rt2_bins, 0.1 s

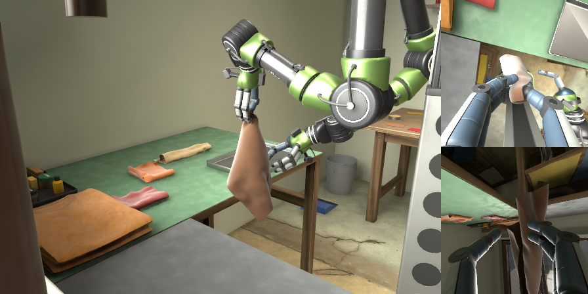R 342 -29 117, 53 69 -49, -80 60 0, 44, tips 0 -31 146, 12 30 147, -12 30 147. L 388 69 283, 13 -6 -99, -9 -99 5, 0, tips 0 7 144, 12 -2 146, -12 -3 146. Base. Camera -74 1053 534, 46 -83 -30, -87 -48 -1

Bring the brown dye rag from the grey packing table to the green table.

0 130 128 128 128 127 133 166 128 128 128 128 128 128 128 128 128 128 128 128 128 128 128 255 128 128 128 128 128 128 128 128 128 128 128 128
